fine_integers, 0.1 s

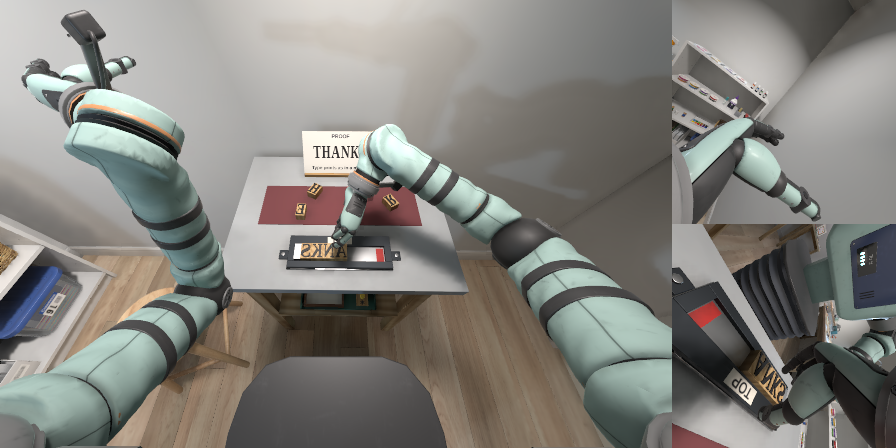R 439 -2 67, 9 43 -90, -98 22 0, 34, tips 13 7 104, 12 71 105, 6 36 62. L 513 335 369, 98 21 -3, 21 -98 0, 81, tips 13 10 103, 18 -89 104, 3 -89 105. Base. Head 0 45. Camera 171 0 500, 56 0 -83, 0 -100 0
43859,-187,6656,-17285,21508,4008,3376,1270,726,10437,1244,7111,10502,550,3612,6205,51271,33453,36896,-21376,-2299,-20800,8060,1270,1028,10333,1783,-8899,10428,340,-8948,10526,0,0,0,13,7871

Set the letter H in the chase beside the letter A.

45203,258,6889,-14714,24133,2589,3392,1308,674,10437,1240,7117,10498,551,3614,6217,51233,33441,36920,-21363,-2286,-20805,8060,1268,1025,10334,1784,-8896,10429,339,-8945,10527,-10,3,6,30,7871
